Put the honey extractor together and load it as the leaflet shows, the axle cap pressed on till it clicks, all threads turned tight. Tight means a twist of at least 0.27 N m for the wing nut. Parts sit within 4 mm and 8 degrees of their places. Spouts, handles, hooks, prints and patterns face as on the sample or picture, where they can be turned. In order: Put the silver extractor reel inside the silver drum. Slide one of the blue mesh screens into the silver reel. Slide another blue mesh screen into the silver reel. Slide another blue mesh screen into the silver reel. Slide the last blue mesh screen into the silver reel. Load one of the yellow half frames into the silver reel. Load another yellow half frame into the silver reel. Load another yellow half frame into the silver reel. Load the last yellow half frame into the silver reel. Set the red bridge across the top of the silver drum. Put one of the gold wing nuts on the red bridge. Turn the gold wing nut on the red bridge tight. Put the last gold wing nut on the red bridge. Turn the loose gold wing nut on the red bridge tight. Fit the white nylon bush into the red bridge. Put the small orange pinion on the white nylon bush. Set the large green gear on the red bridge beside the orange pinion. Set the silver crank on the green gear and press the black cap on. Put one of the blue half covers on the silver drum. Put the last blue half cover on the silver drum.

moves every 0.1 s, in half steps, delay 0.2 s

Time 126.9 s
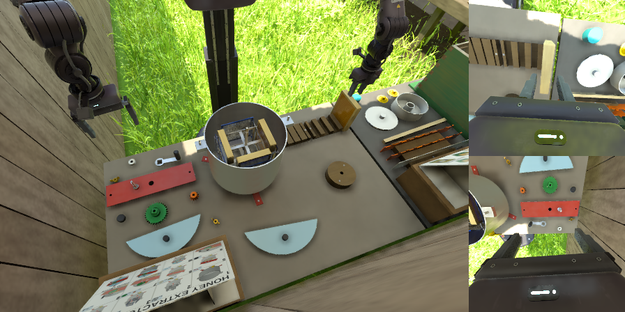C559 R415632353500600500407500462110e378539413 L632687443500600500595500532039e618560490

hold
L499516503
L499534503500502500500
L498542501
L498540501499502498500
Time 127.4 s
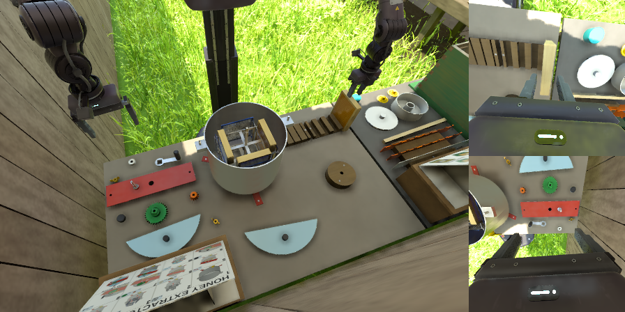C559 R415632353500600500407500462110e378539413 L632689443499600500595501532039e619560489

L499532503e498520473
L497522503e500518483
L497512503500500500500e499512487
hold
hold
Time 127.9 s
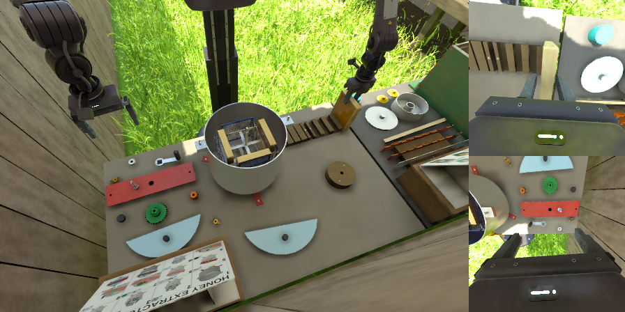C559 R415632353500600500407500462110e378539413 L632699443500600500595500530039e619564481

hold
L499498503500500500461
hold
hold
hold
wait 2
